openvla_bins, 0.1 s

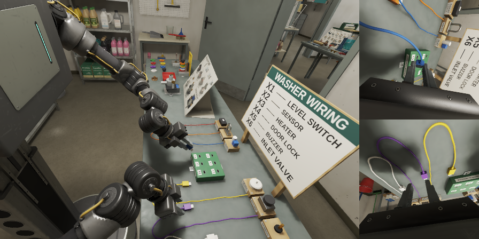R -1 287 557, 45 65 61, -14 -63 77, 32. L 34 111 721, 63 51 58, 75 -57 -33, 19. Base. Camera 638, 8 -78 -62

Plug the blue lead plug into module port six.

128 128 128 128 128 128 75 128 134 122 153 149 152 1 128 128 128
